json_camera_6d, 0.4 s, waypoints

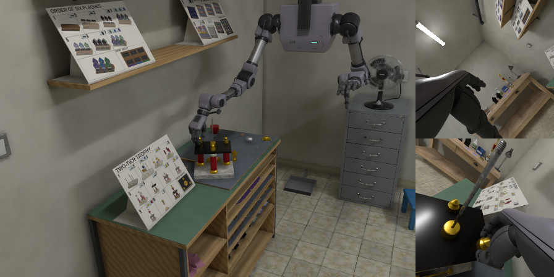R -41 13 2056, 4 92 39, -56 35 -75, 26, tips 15 27 124, 22 68 125, 5 67 125, -11 41 59, -27 38 54. L 640 -181 1803, -29 88 -38, 51 48 72, 96, tips 15 12 123, 26 -105 124, 5 -106 125, -16 -106 122, -40 -102 103. Base. Camera 975, -4 -92 -38
{"right": {"position": [-0.041, 0.013, 2.056], "rotation": [0.828, 0.188, -0.529, -0.559, 0.350, -0.751], "gripper": 0.026, "thumb": [0.015, 0.027, 0.124], "index": [0.022, 0.068, 0.125], "middle": [0.005, 0.067, 0.125], "ring": [-0.011, 0.041, 0.059], "little": [-0.027, 0.038, 0.054]}, "left": {"position": [0.640, -0.181, 1.803], "rotation": [-0.813, -0.011, 0.583, 0.508, 0.476, 0.718], "gripper": 0.096, "thumb": [0.015, 0.012, 0.123], "index": [0.026, -0.105, 0.124], "middle": [0.005, -0.106, 0.125], "ring": [-0.016, -0.106, 0.122], "little": [-0.040, -0.102, 0.103]}, "base": [0.000, 0.000, 0.000]}

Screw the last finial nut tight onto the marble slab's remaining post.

{"right": {"position": [-0.041, 0.013, 2.057], "rotation": [0.993, -0.001, -0.114, -0.105, 0.391, -0.914], "gripper": 0.023, "thumb": [0.015, 0.026, 0.124], "index": [0.022, 0.065, 0.125], "middle": [0.005, 0.063, 0.125], "ring": [-0.012, 0.040, 0.066], "little": [-0.027, 0.037, 0.059]}, "left": {"position": [0.640, -0.181, 1.803], "rotation": [-0.813, -0.010, 0.582, 0.508, 0.476, 0.718], "gripper": 0.096, "thumb": [0.015, 0.012, 0.123], "index": [0.026, -0.105, 0.124], "middle": [0.005, -0.106, 0.125], "ring": [-0.016, -0.106, 0.122], "little": [-0.040, -0.102, 0.103]}, "base": [0.000, 0.000, 0.000]}
